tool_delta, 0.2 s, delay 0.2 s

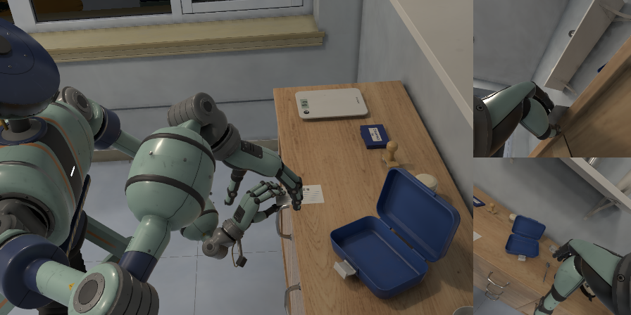R 4 662 772, 0 100 0, 100 0 2, 96, tips 15 -12 123, 21 106 124, 4 106 125, -13 107 122. L 55 997 1159, 87 4 48, -3 100 -3, 23, tips 15 -28 125, 21 -65 126, 4 -66 126, -12 -66 122. Camera 994, -4 59 80, 100 6 0

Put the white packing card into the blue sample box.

R500500500500500500500 L500500500500500500483t500491500i500510500m500510500r500508500
